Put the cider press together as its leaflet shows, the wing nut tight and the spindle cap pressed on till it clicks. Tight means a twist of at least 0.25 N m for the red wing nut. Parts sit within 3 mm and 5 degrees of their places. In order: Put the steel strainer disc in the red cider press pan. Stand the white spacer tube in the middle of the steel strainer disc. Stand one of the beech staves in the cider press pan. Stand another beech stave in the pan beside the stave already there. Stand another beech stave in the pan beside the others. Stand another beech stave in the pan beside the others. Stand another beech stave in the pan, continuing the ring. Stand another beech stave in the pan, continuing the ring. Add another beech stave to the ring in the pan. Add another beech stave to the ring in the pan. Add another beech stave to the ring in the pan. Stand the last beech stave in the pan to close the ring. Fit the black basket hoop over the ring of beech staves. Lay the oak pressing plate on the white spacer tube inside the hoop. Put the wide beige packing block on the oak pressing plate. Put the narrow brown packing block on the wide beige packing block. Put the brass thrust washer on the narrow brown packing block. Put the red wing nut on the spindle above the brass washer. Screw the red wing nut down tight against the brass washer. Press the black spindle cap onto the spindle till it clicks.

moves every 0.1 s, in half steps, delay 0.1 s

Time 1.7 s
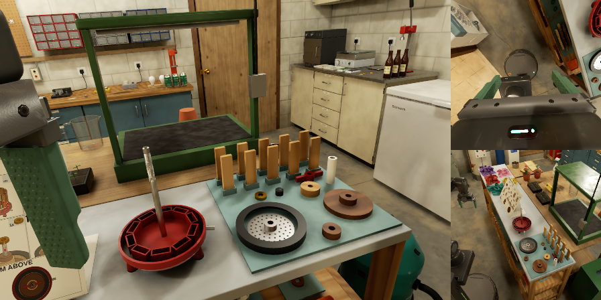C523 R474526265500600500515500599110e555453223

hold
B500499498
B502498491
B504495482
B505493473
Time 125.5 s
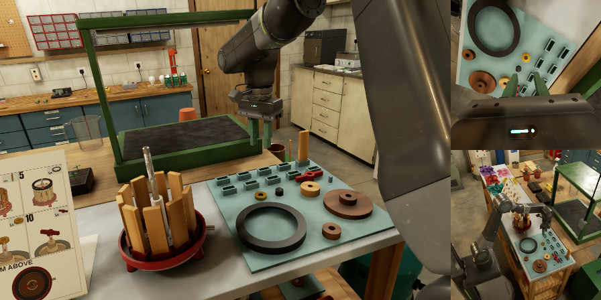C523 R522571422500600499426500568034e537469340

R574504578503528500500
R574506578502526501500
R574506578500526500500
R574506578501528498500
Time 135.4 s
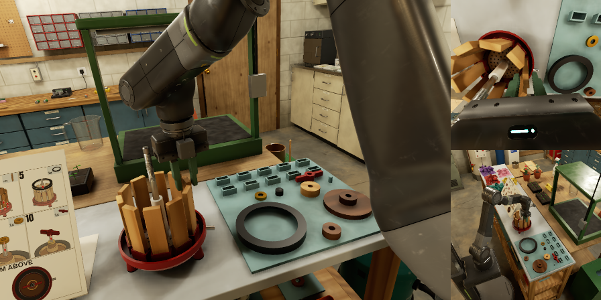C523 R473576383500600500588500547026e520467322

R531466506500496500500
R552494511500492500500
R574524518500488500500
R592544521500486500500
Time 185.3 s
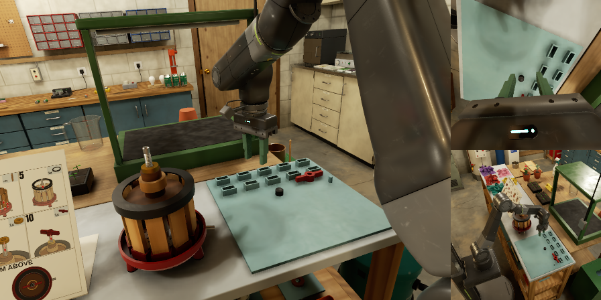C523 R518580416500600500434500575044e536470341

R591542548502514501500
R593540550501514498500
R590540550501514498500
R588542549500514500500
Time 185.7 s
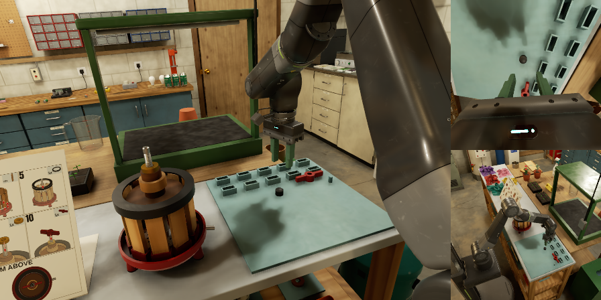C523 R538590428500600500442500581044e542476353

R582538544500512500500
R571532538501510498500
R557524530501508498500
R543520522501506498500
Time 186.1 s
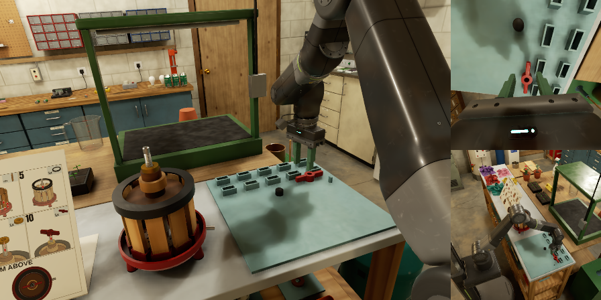C523 R556598438500600500450500586044e550484363

R523510510
hold
hold
hold
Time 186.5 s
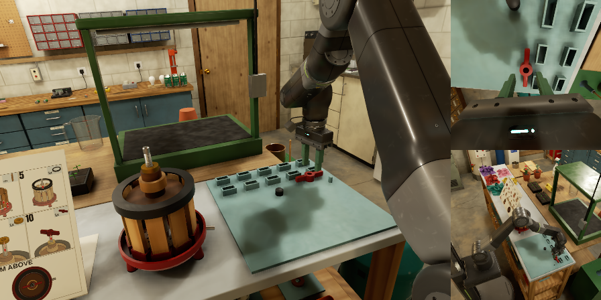C523 R562601441500600500452500588044e553487367

hold
hold
R498498499
R497498498
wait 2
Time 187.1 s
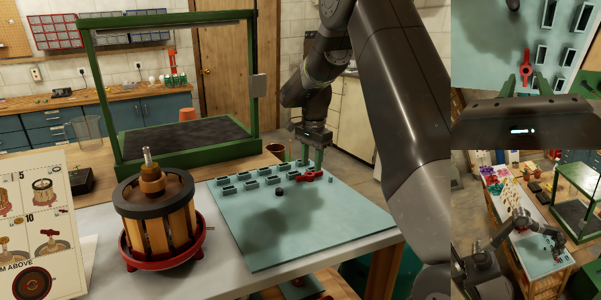C523 R561601441500600500452500588044e552487367

hold
R498522499
R498546499
R500550497
R500536497500502500460
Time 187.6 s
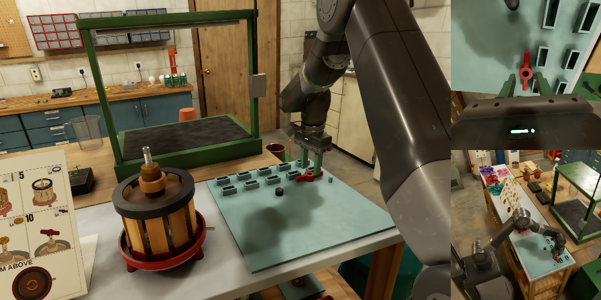C523 R561606441500600500452500588044e552490369

R500518497502502501460
R500506497502500501460
R501498498500500500462
R501498498
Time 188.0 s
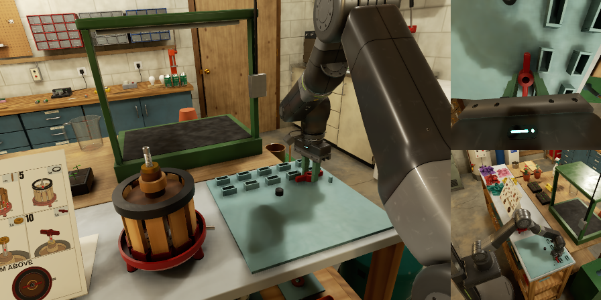C523 R561611441500600500452500588031e552492371

hold
R500494497
R500470497
R495440496
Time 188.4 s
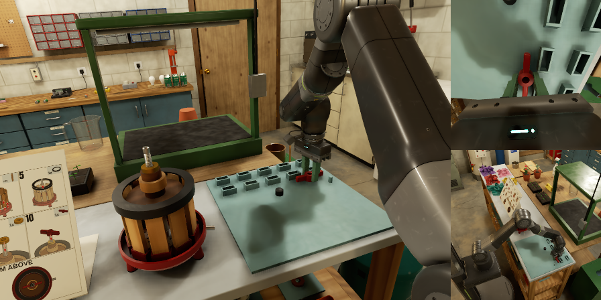C523 R561611441500600500453500588031e552492371

R479420484
R457414470
R429420454
R409432442
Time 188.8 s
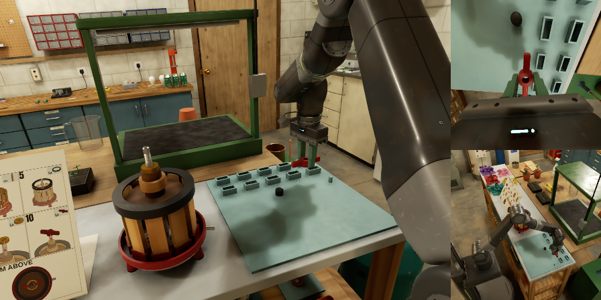C523 R555594437500600500453500588031e550483362

R401438436
R399438434
R399436434
R399438434
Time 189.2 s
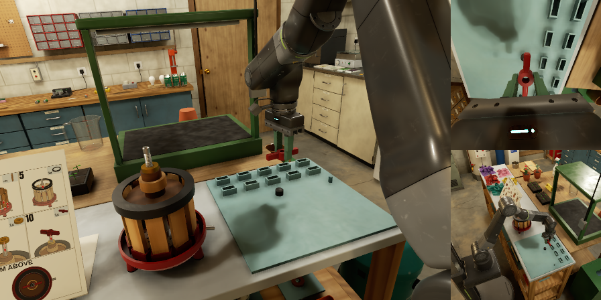C523 R533581423500600500453500588031e542472347

R401438436
R401438436
R401438436
R399438434
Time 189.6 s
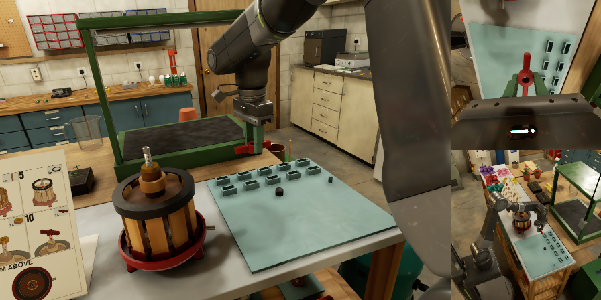C523 R511568409500600500453500588031e537465333

R398436436
R400436437499502502500
R401438436
R401438436
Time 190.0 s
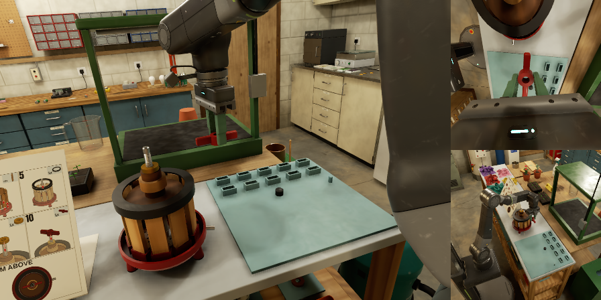C523 R489554395500600500453500588031e533462322

R399442434
R401450436
R409466442
R423484450
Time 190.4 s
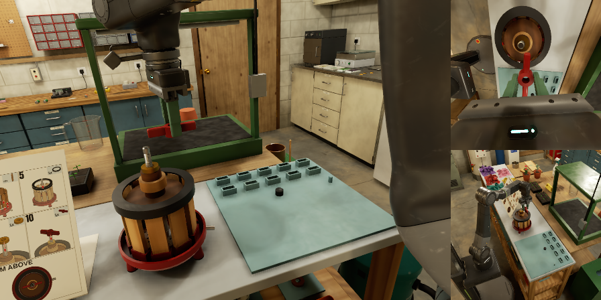C523 R468543382500600500453500589031e528461315

R446504465
R470514480
R489510492
R500502497
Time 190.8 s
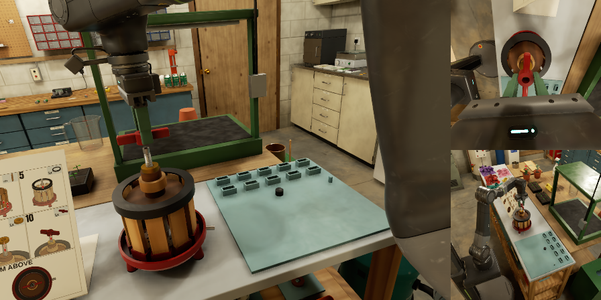C523 R457544375500600500453500589031e523463313

hold
hold
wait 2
R506498499
hold
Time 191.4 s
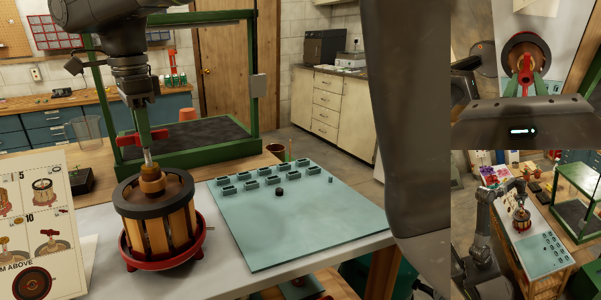C523 R457545375500600500453500588031e522463313

R506496499
hold
hold
hold
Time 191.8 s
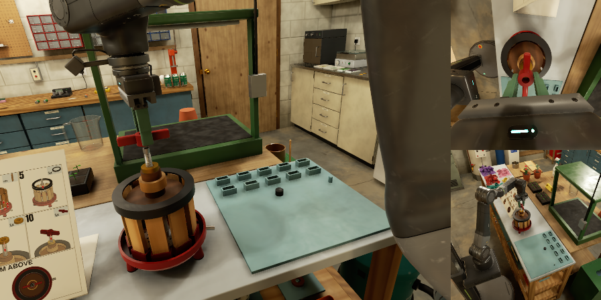C523 R458545375500600500453500588031e523463313

R503500500
R503504500
R501508498
R502508497
R504508498
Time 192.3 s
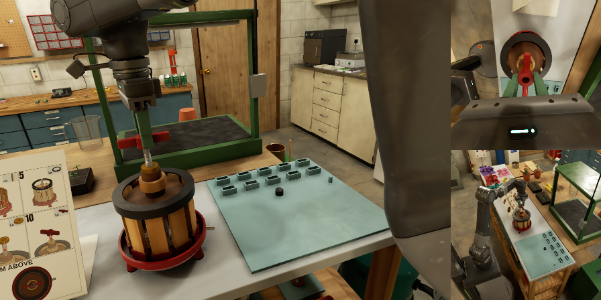C523 R457546375500600500453500588031e522463313

R504508498
R503508500
R503508500
R504508498
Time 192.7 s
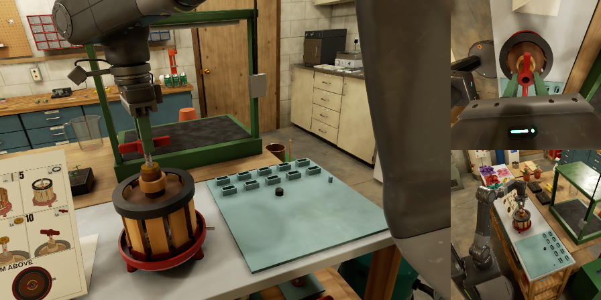C523 R457549375500600500453500588031e522463314

R504508498
R504508498
R503508500
R501508498
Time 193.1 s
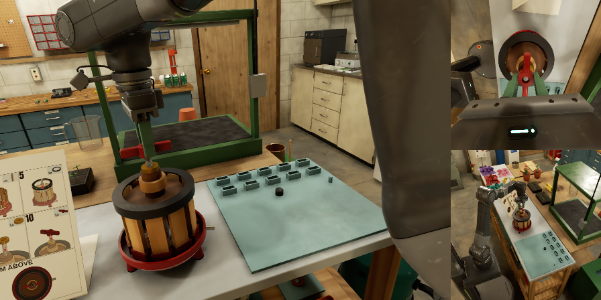C523 R458551375500600500453500588031e521464314

R501508498
R504508498
R504508498
R504510498
